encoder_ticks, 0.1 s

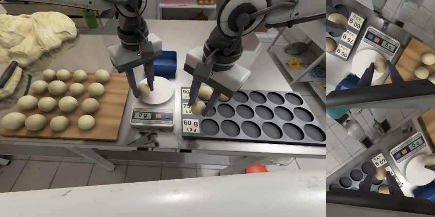R joints 124 35 -117 120 -69 72 -56, 368 -132 81, 1 1 -100, 75 66 1, 43. L joints 115 15 -113 91 -65 75 -82, 453 42 76, -1 0 -100, -50 87 1, 46. Torso joints 282. Base. Head -4 56. Camera 141 -5 419, 56 -4 -83, -7 -100 0
3457,2451,714,3418,1261,2862,1409,43,3356,2218,758,3087,1309,2899,1111,46,282,0,0,2048,2003,2685

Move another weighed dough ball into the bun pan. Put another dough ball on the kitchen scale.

3475,2525,692,3497,1238,2866,1385,41,3330,2163,765,2996,1313,2905,1085,44,281,0,0,2048,2003,2684
